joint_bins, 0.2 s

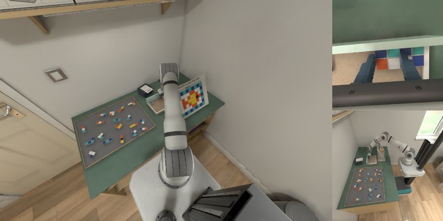R joints 31 65 73 14 32 -43, 672 -340 44, 24 1 -97, 1 -100 0, 43. Torso joints 561. Base. Head -36 51. Camera -14 106 827, 51 -37 -78, -58 -81 0

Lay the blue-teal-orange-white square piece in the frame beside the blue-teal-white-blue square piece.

128 128 128 128 128 128 133 128 128 128 128 128 128
